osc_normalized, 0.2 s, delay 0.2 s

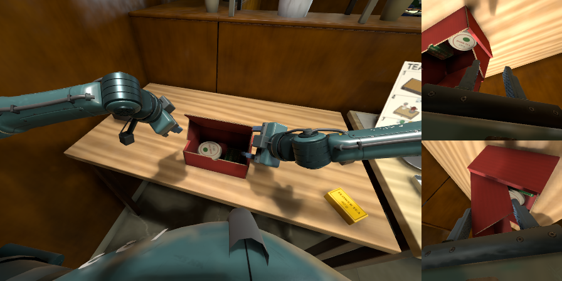R 480 -49 134, 62 49 -61, -74 12 -66, 70. L 468 189 188, 60 -12 -79, 60 73 33, 44. Base. Head 9 46. Camera 109 13 504, 69 11 -71, 16 -99 0

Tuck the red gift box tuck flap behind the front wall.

[0.000, 0.000, 0.000, 0.000, 0.000, 0.000, -0.20, -0.001, -0.024, 0.096, 0.331, 0.019, -0.436, 0.19, 0.000, 0.000, 0.000, 0.000, 0.000]
